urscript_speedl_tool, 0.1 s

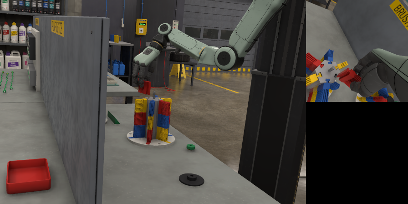R -30 255 1472, -12 98 13, -65 2 -76, 14, tips 20 39 148, 31 71 150, 8 72 149, -13 52 67. Base. Camera 510, 2 23 97, 100 -7 0

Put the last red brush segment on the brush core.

speedl(in_tool([0.008, 0.004, 0.007, -0.04, 0.00, -0.02]), a=5)
rq_move(254)
set_thumb([0.000, 0.000, 0.000])
set_index([0.000, 0.000, 0.000])
set_middle([0.000, 0.000, 0.000])
set_ring([0.000, 0.000, 0.000])
set_base([0.000, 0.000, 0.00])
